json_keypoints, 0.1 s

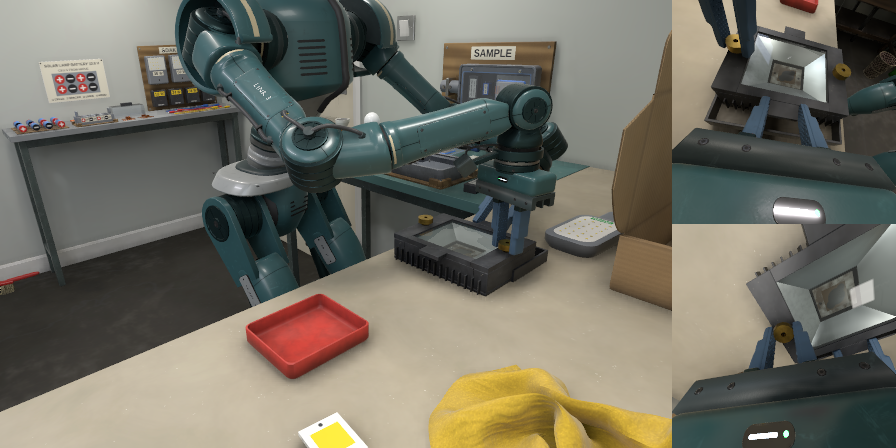R 535 -98 65, 0 0 -100, -89 45 0, 26. L 475 2 51, -19 -80 -57, -97 23 0, 39. Base. Camera 727 -794 375, -56 74 -37, 80 59 -3
{"right": {"points": [534.9, -97.9, 185.2, 555.7, -108.3, 65.3, 514.9, -87.9, 65.1]}, "left": {"points": [497.1, 97.2, 120.2, 445.7, 8.3, 51.3, 503.6, -5.3, 51.4]}, "base": [0.0, 0.0, 0.000]}

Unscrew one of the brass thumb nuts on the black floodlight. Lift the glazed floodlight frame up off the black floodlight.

{"right": {"points": [534.9, -97.9, 185.2, 544.3, -102.8, 65.2, 526.3, -93.4, 65.1]}, "left": {"points": [497.2, 97.3, 120.2, 465.2, 3.8, 51.3, 484.7, -0.8, 51.4]}}
